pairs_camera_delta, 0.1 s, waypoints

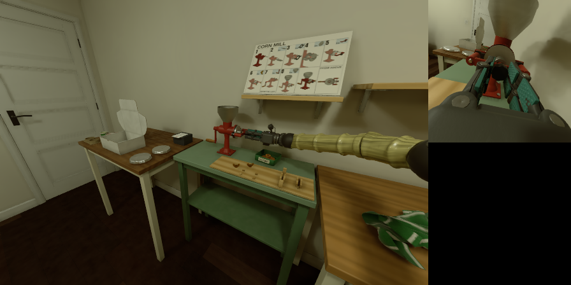R 221 -54 900, -85 -20 50, 53 -28 80, 29. Camera 1284, 0 -93 -36

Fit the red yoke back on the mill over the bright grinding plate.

position x=-7 y=-3 z=+4 rotation rx=+0.1 ry=+0.0 rz=+0.1 grip=-29
